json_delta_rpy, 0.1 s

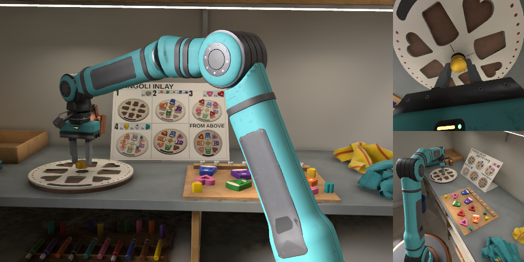R 274 774 55, 4 1 -100, -17 98 0, 36. Camera -779 -64 404, 90 39 -19, 40 -92 2

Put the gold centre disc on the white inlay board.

{"arm": {"position": {"x": 0.6, "y": 0.0, "z": -3.6}, "grip": 0.00}}
